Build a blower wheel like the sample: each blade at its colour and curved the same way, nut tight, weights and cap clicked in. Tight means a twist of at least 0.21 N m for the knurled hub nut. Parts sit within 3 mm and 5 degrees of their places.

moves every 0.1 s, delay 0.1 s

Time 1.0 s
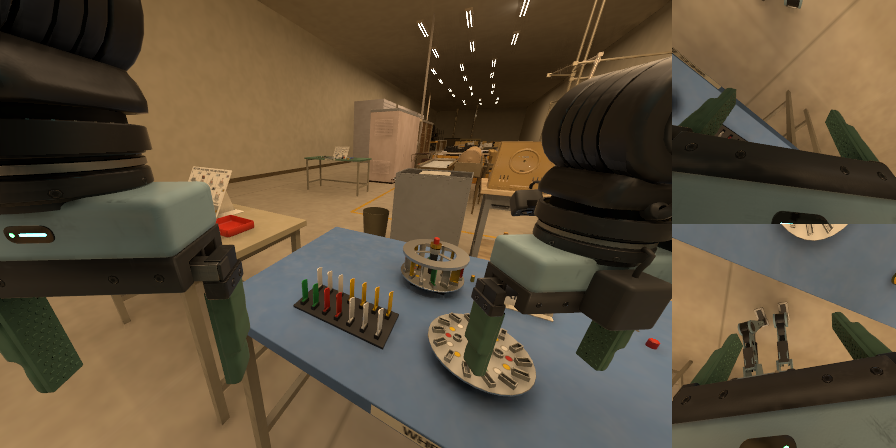C521 R546553290500600501600500505110e614534276 L465540276500600501400500495110e397521274

hold
B502498497
B507494491
B513489482
B520483472
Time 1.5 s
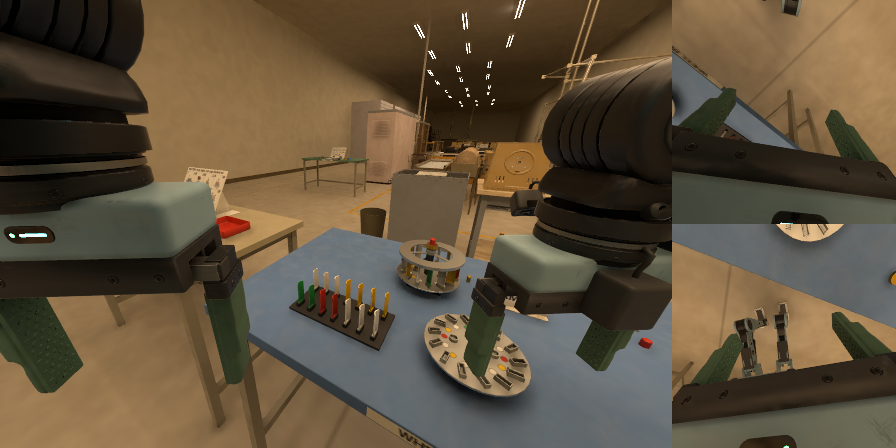C520 R546553290500600501600500505110e614534277 L465540276500600501400500495110e397521275

B525478463
B530473456
B535468450
B538465446
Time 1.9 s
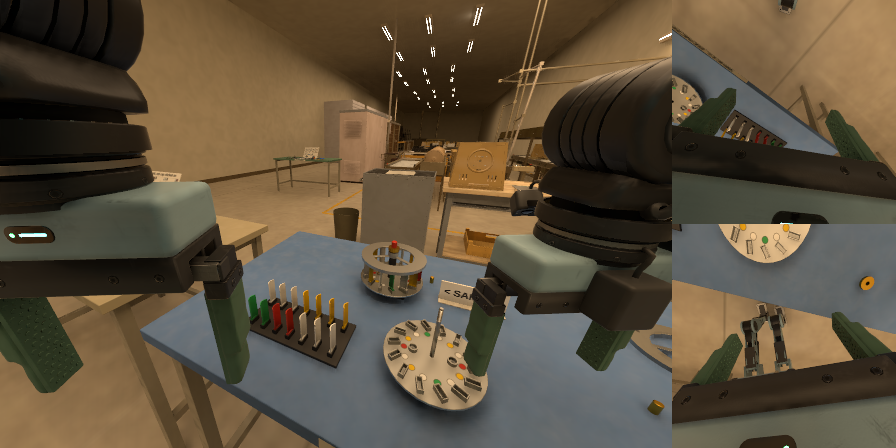C521 R546553290500600501600500505110e610534277 L465540276500600501400500495110e394521270

B540463442
B541462440
B541462439
B540462440
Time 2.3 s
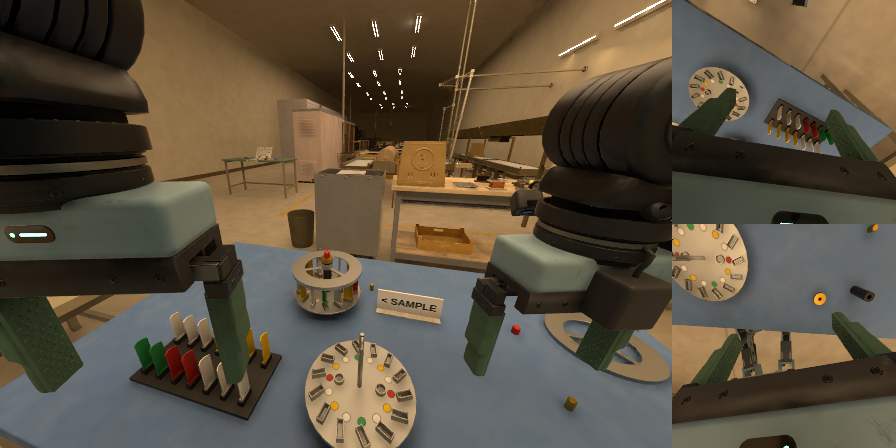C521 R546553290500600501600500505110e610534276 L465540276500600501400500495110e393521269

B539464443
B536467447
B533470452
B529474457
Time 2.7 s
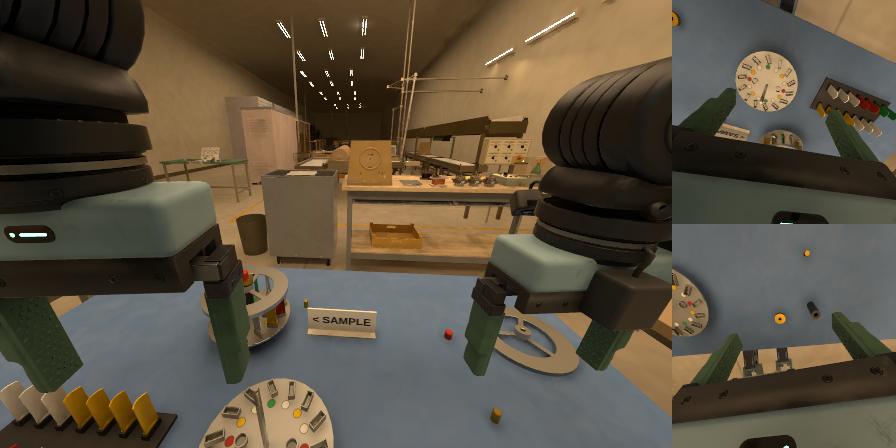C521 R546553290499600501600500505110e611534276 L465540276500600501400500495110e394521271

B524478465
B518484474
B512490483
B506496492
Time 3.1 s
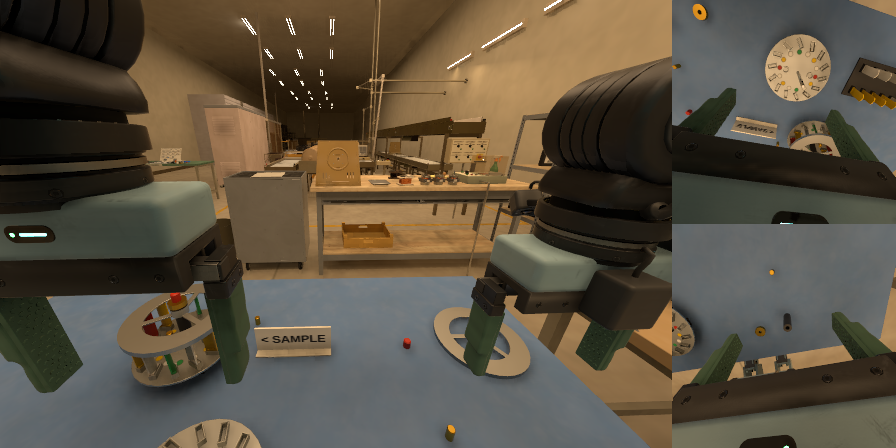C521 R546553290499600501600501505110e613534276 L465540276500600501400500495110e396521273

hold
hold
hold
hold
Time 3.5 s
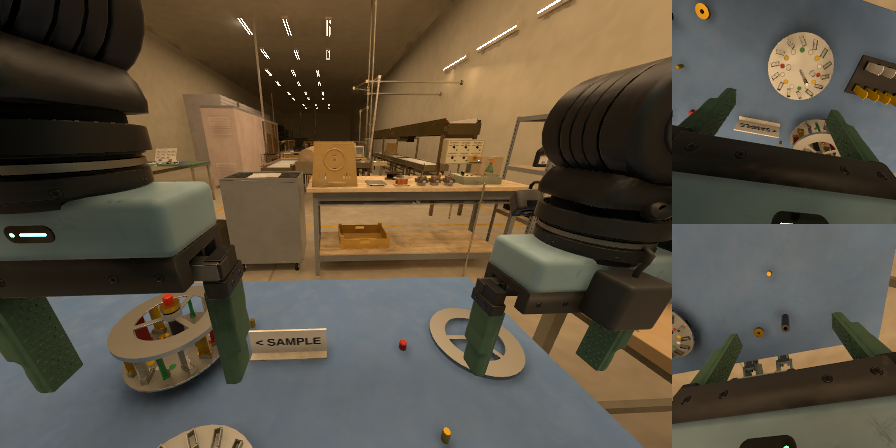C521 R546553290500600501600500505110e614534277 L465540276500600501400500495110e397521274

hold
hold
hold
R498511503498501500460e501501499 L499502505500491500460e495495495
R495524506495502500460e503501498 L497506511499481500460e493495493
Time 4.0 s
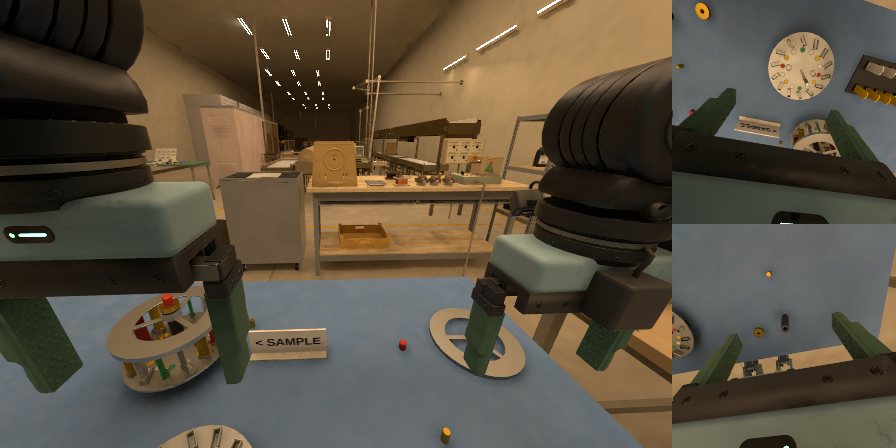C521 R545555291500600500600500504109e614534276 L465540276500600501401500490101e396521274

R492538510492503500460e503499498 L496509518498471500460e493499495
R490548513491504500460e500503501 L495511523498462499460e493501496
R490553514490504500460e496514508 L494512526498457499460e491502495
R490553514490504500463e492523512 L494513526498457499470e492502496
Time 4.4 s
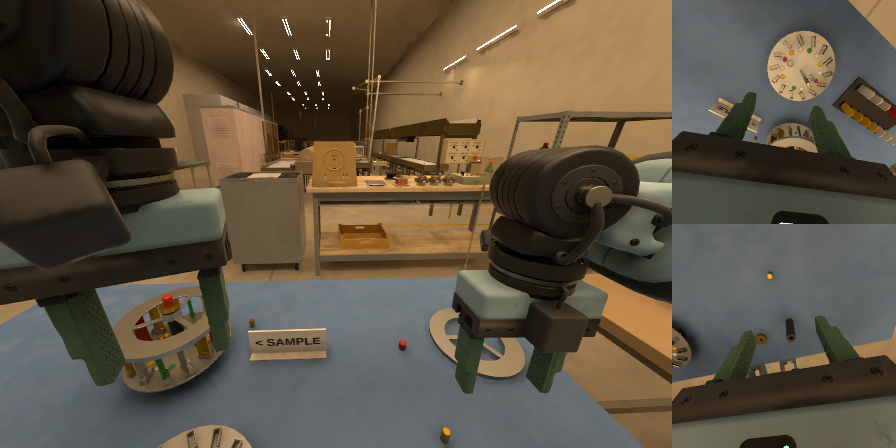C521 R542574295500599486600500499051e613537278 L463545285501600498420500440044e393520271

R491552513491504501500e491526512 L495513527499457498500e493501496
R492550511492503501500e492526510 L494513527499457498500
R494540507495502500500e494520507 L494513527499456498500
R497527504498501500500 L494512527500457498500
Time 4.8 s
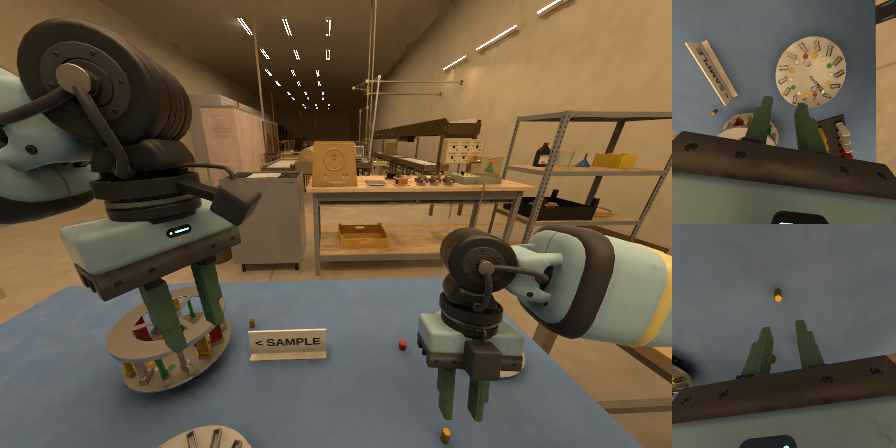C521 R538594300499597475600500495028e610547282 L461549296505600497465499406028e390521270

R499513502 L494512526501457498500
L494513527501456497500
L494513528501456497500
L494513527501457498500e500498499
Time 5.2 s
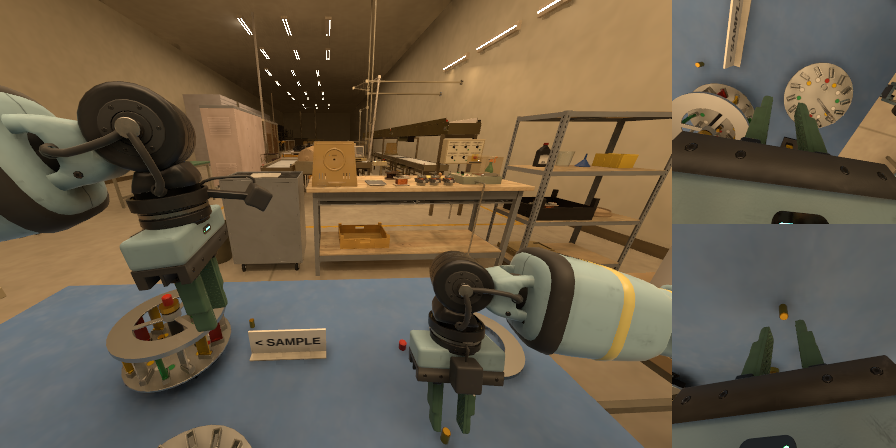C521 R538599300499597474600500495028e609549282 L458555308510599503530500404028e389523269

R500500500 L494513527502457499500
L494512527503457499500
L493512528503456498500
L492512528503457499500
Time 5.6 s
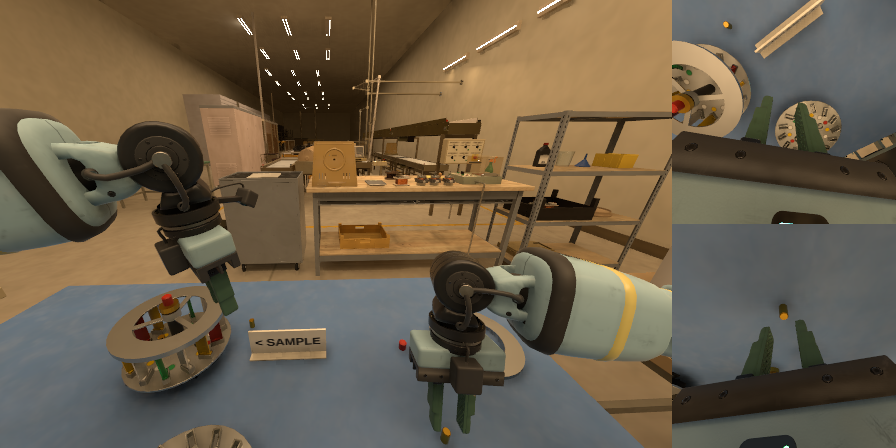C521 R538599300499597474600500495028e609549282 L456560319508599511582500442028e390522270

L492512527503456499500e510496505
L492512526503457500500e512495506
L492512527503457500500e515496508
L492513527503456500500
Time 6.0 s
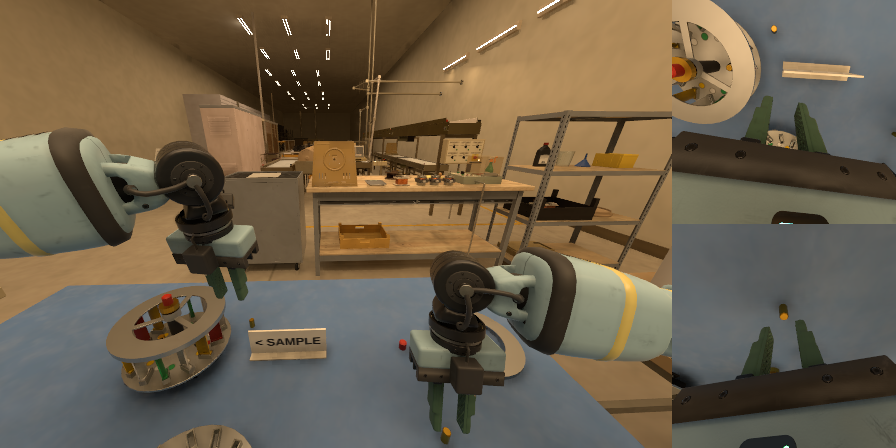C521 R538599301499597475600500495028e609549282 L452567333498598518599500512028e395521273

L492513526503456501500
L492512525503456502500
L491512525502456502500
L491512524502457502500
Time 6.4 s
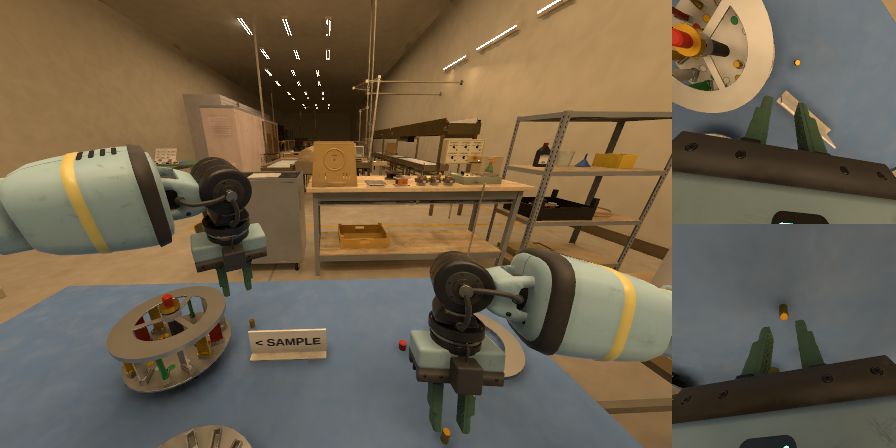C521 R538599300499597474600500495028e609549282 L449571343486598516576500565028e405522279

L492513524502457502500
L493514523502458503500
L494522518501466503500
L496531513501475502500
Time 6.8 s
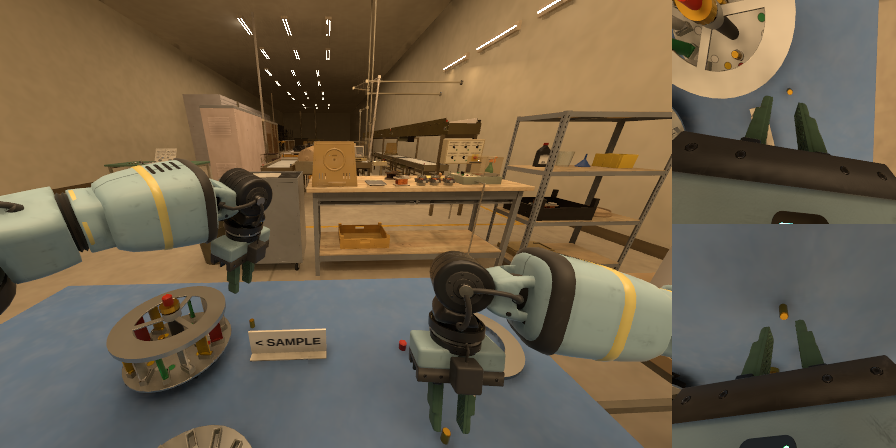C521 R538599300499597474600500495028e609549282 L445578353476597505523500597028e419528285

L497539507501487501500
L499542503
L500534501
L500524500500500500500
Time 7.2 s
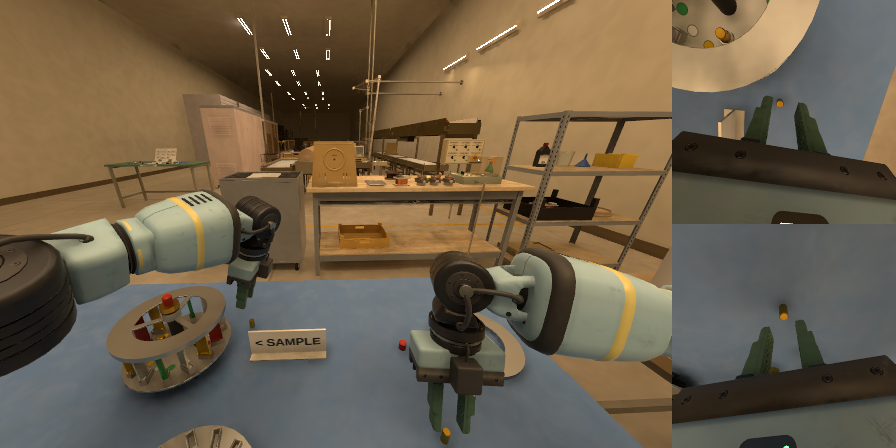C521 R538599300499597474600500495028e609549282 L445594356474597501506500600028e421537288

L500512500
L500504500
hold
hold
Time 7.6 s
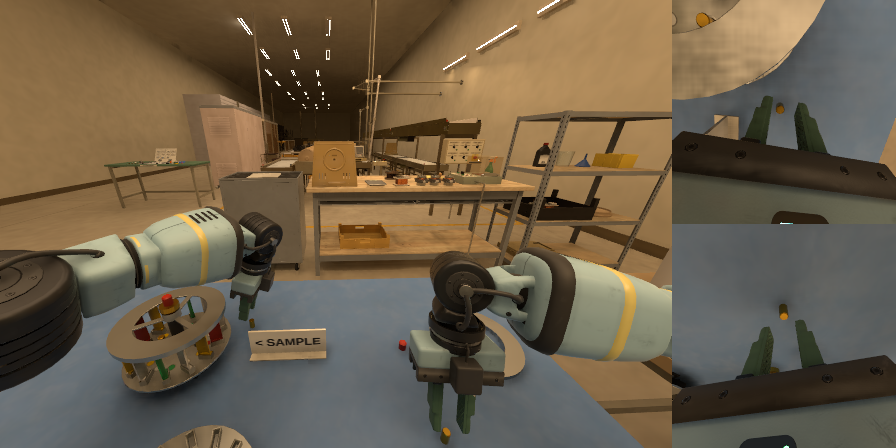C521 R538599300499597474600500495028e609549282 L445599356474597501506500600028e421538288

R501507502500501500500 L503506499
R501513503 L507511499
R501516503 L507515499
R501514502 L504513499
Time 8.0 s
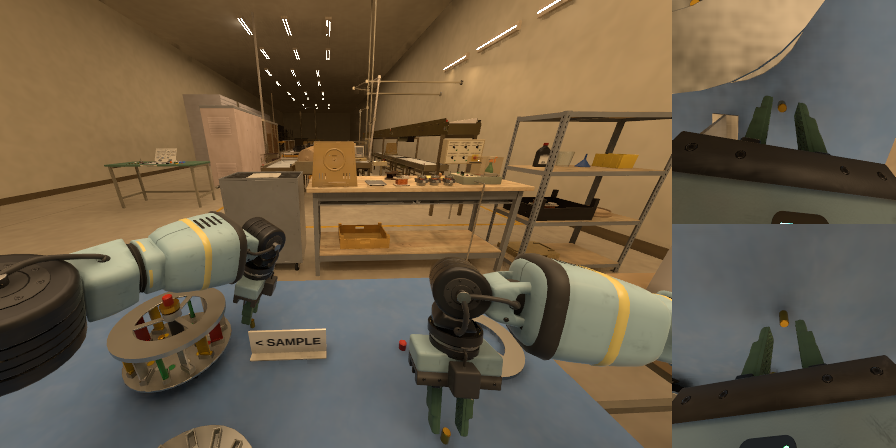C521 R538604302499597474600500494028e609551282 L447604356474597501506500600028e422540289

R501510501 L502510499e502502501
R500506500 L501506500e501499499
hold
hold
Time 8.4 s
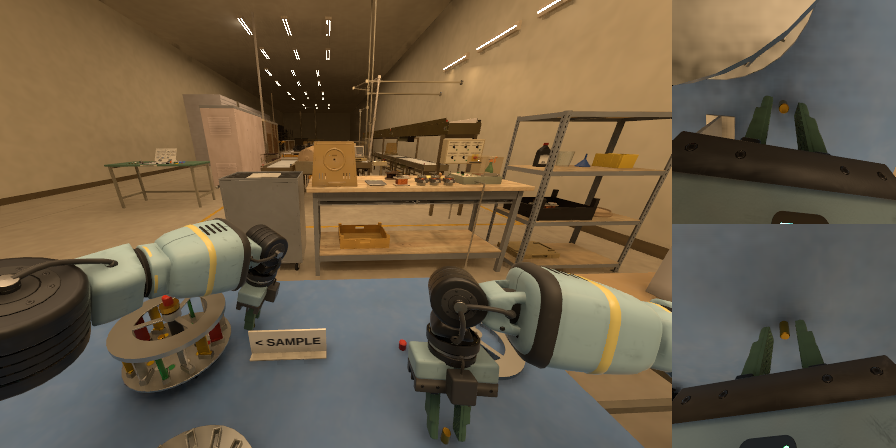C521 R539606302499597474600500494028e610552282 L447606355474597501506500600028e423541289

hold
R500500500500500500471 L500500500500500500472
hold
hold
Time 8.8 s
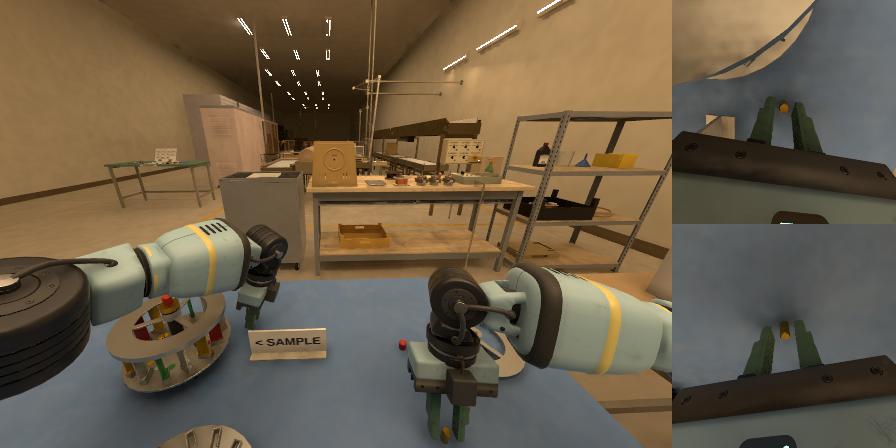C521 R539606302499597474600500494011e610552282 L447606355474597502506500600011e423541289

hold
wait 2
R500495500 L500495500
R498487499 L500486500
R488481496500504500500 L500472500
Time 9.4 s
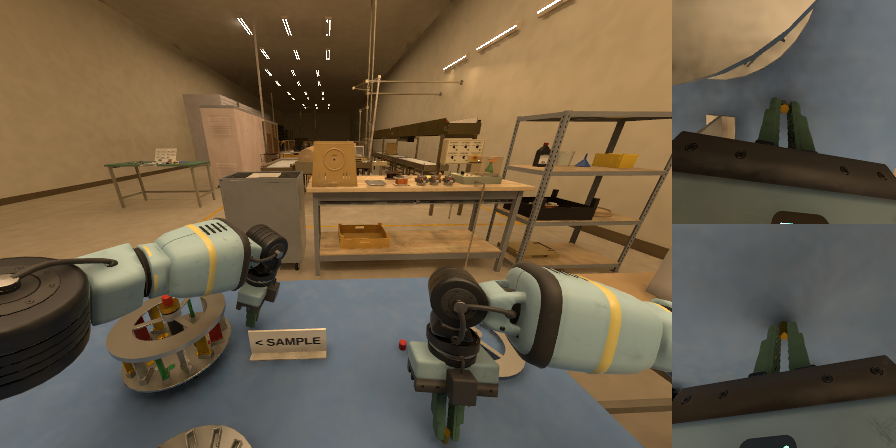C521 R538605302499597474600500494010e609551282 L447604355474597501506500600010e423539288

R471480491499510500500 L500458500
R458483487500515500500e476487514 L500450500
R452488485500517500500 L500448500
R449490484500517500500 L497447497
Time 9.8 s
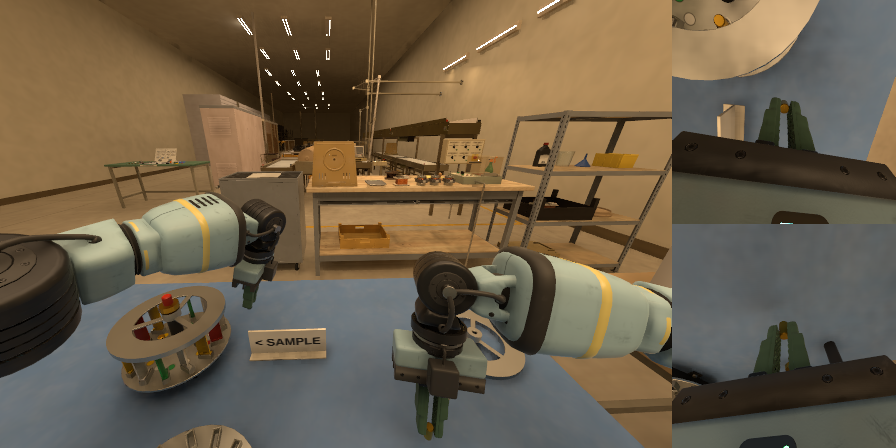C521 R525597297494597475597500477010e600547288 L447586356474597502506500600010e424530287

R450492485499517500500 L491450494
R449492485500518500500 L481458488
R449491485500518500500e464488511 L468472480
R449491485500518500500 L458485474
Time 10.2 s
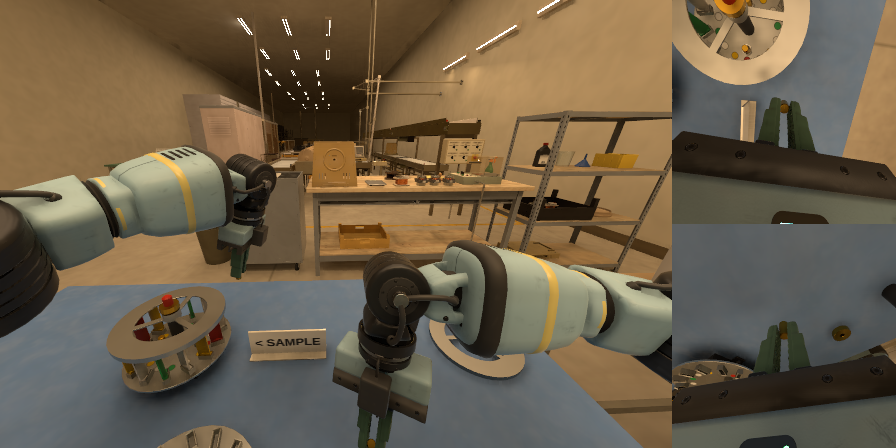C521 R502594290488597477588499453010e583544294 L441567352474596502506500600010e416521282

R449491486500518500500 L454493472
R449492485500518500500 L454497471499499499500
R449491485500517500500 L455497471
R450493486501517500500e456485499 L455497471499500500500
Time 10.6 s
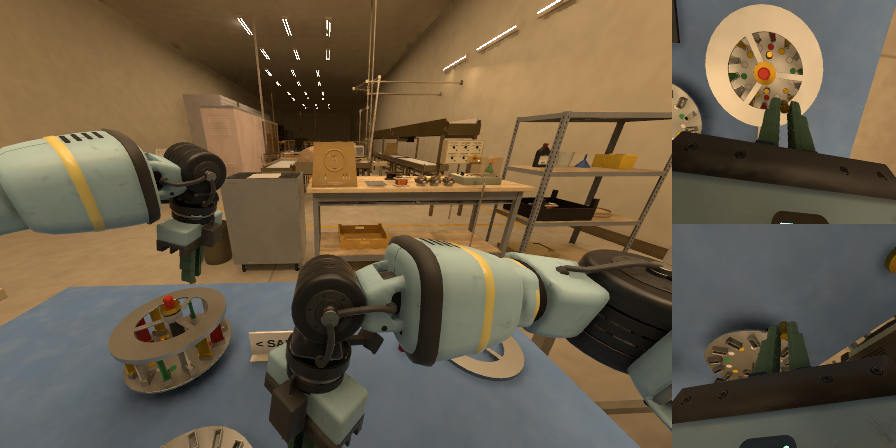C521 R480591284483597481573499431010e565540296 L422564340474597502505499600010e394519271

R452496486501517500500 L454497471e461503470
R462502488500514501500 L458504474e465504471
R476508493500509501500 L465514478e470507475
R489510498 L476524484
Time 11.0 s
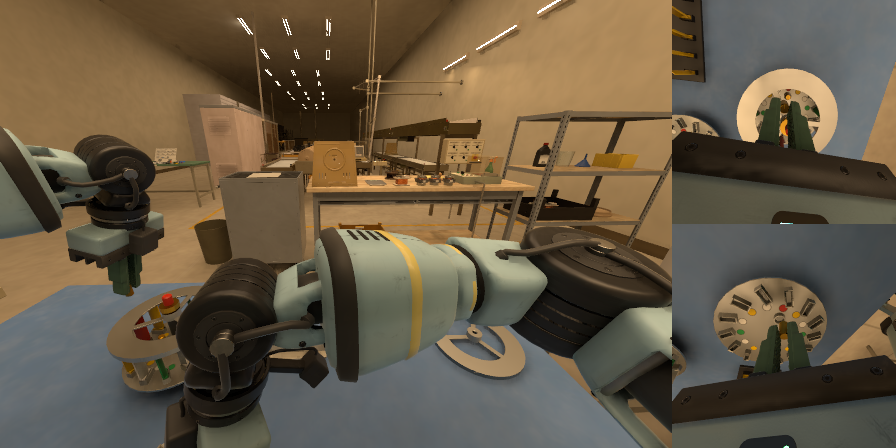C521 R462589278479597485556500417010e550535295 L403564328474597502506500600010e379520259

R497505500500501500500 L488523493
R500501500 L496516498
hold
L500501500
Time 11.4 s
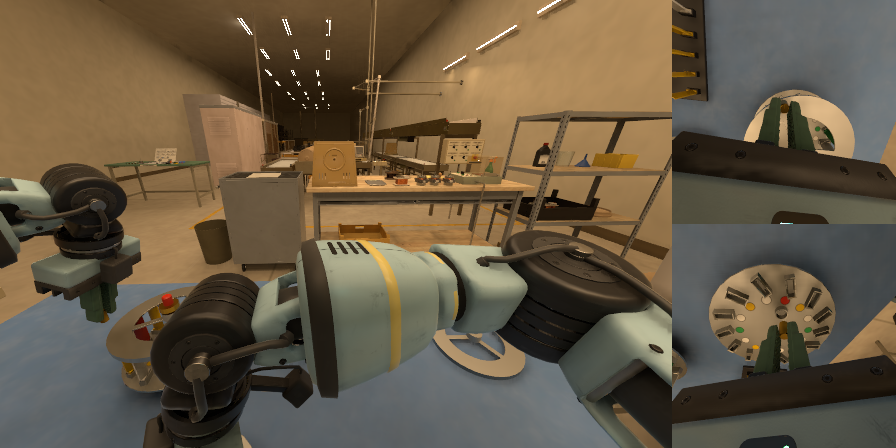C521 R460591277478597486554500416010e549536294 L398572324474597501506500600010e375523256

hold
hold
R501507501501500501500
R501512502
R501511501501501501500
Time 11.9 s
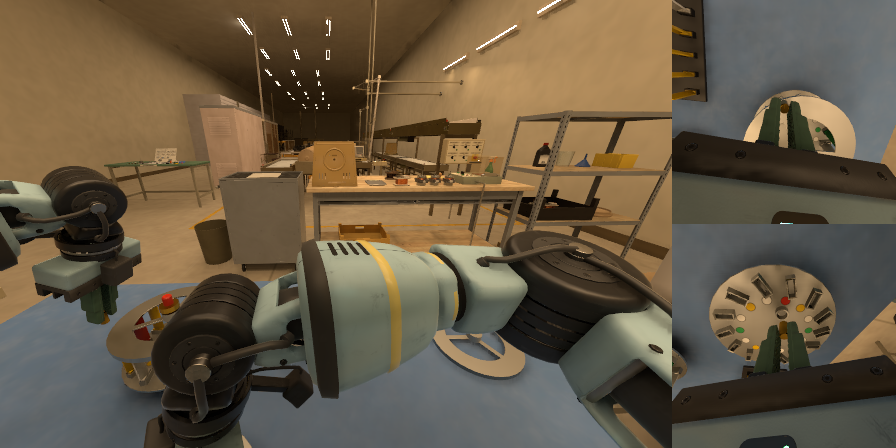C521 R460594278478597486554501416010e550537295 L398572324474597501506500600010e375523256

R500508500
R500507500
R500507500
R500506500
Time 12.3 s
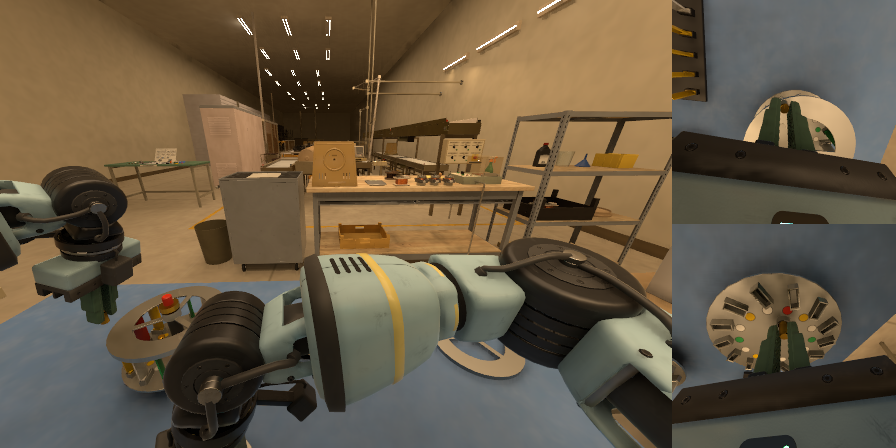C521 R460597278477596487553502415010e550538295 L398572324474597501506500600010e375523256

R500505500
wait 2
R500502500
R500499500
L500500500
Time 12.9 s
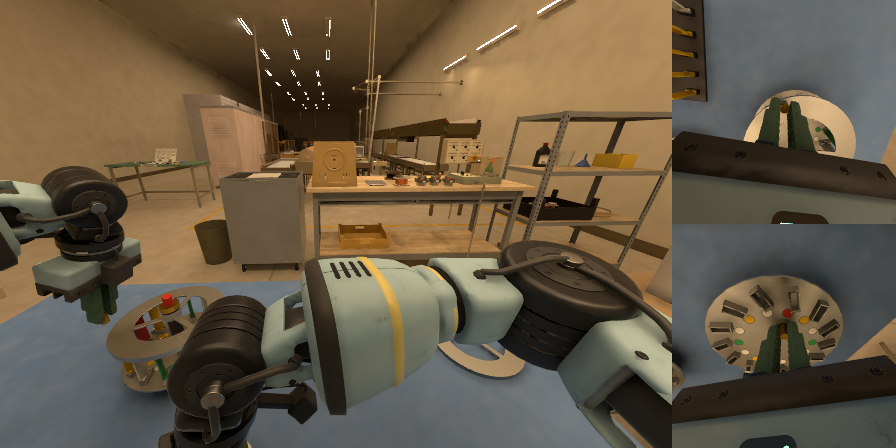C521 R460597278477596487553502415010e550539295 L398572324474597501506500600010e375523256

hold
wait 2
R500499500500500500518
hold
hold
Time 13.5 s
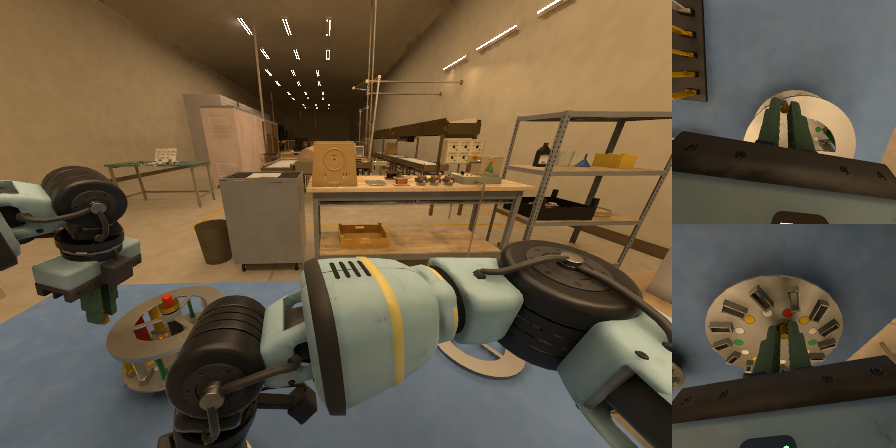C521 R460597278477596487553502415026e550538295 L398572324474597501506500600010e375523256

hold
R501494500 L502499500500504500500
R503483501 L505498499500512500500
R515476503 L509496499500523500500
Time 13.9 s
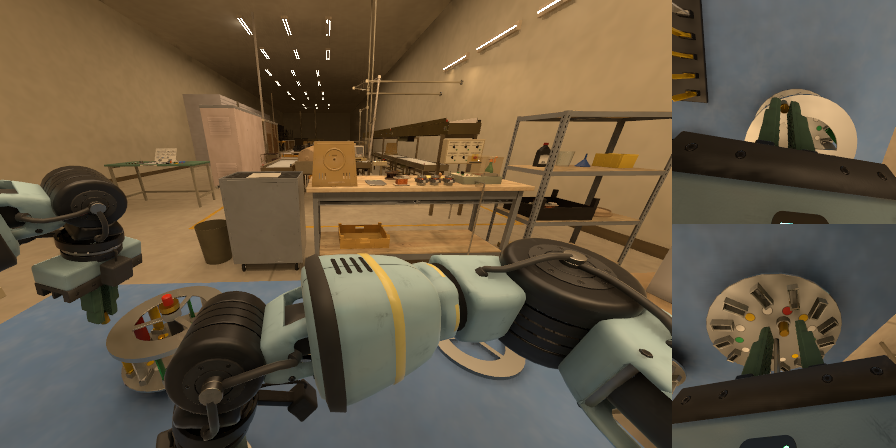C521 R461594278477596487553502415028e551537295 L399572324474597503514500599010e374523255

R534476508 L513494498500533500500
R549480511 L516492498500539499500
R554484512 L518492497500542499500
R555487512500499500500e555498493 L518493497500542500500
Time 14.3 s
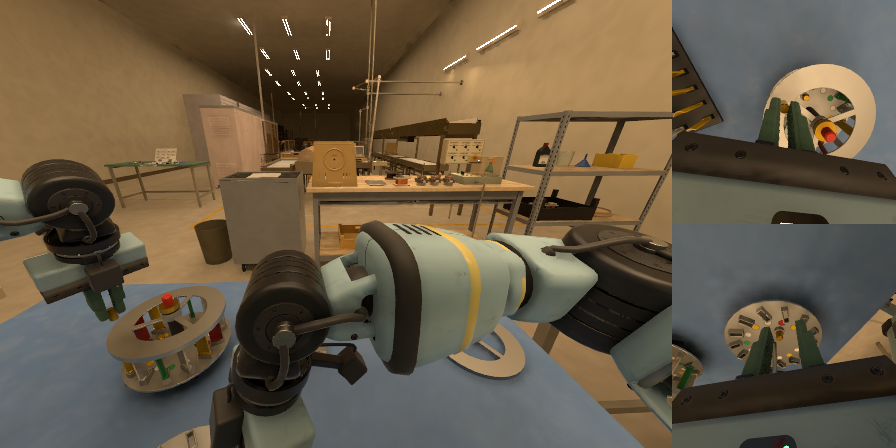C521 R479584282477596488553502415028e570534295 L405568323480597517564500577010e371525252

R554487512e555498489 L518493497500542500500
R555487512e553499485 L519492497499542499500e494508496
R555488512e552501482 L519493496499542499500e494508496
R555488513e550503479 L518494495500542500500
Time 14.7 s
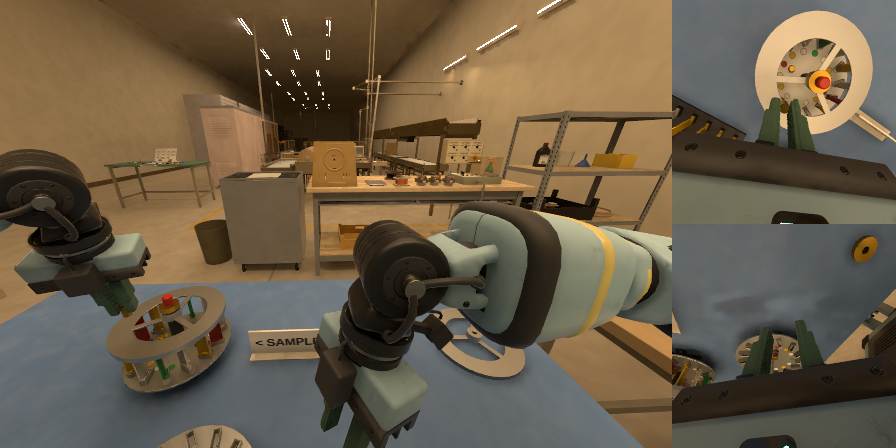C521 R503579288476596488554503416028e593534289 L413565322494597525597500524010e368527250

R555487512e547503476 L519492495500543500500
R556487512e544505474 L519492495500543499500
R555487513e540506473 L518492494500542499500
R555489513e536506472 L518493494500542499500
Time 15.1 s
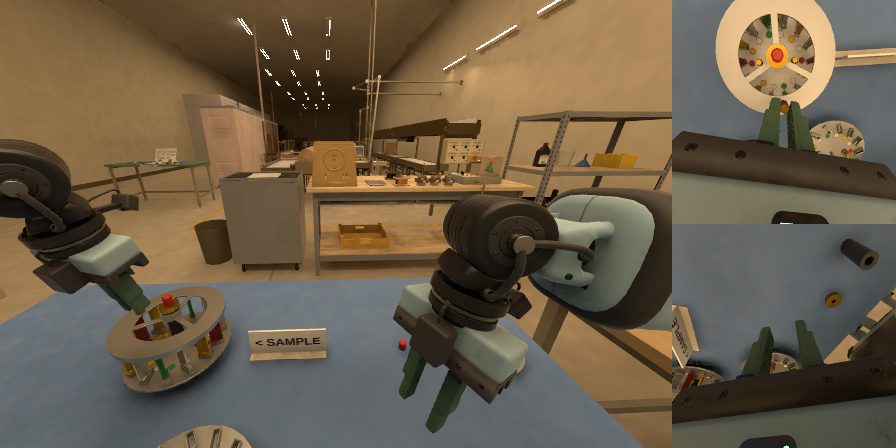C521 R527573294476596488553502416028e613536278 L421562319510597524592500461010e368528249

R554491512500500500500e533507471 L519493494500542500500
R545497510e525507476 L518494493500542500500
R530506507e516507484 L517496493500541500500
R514510504 L514502494500534499500
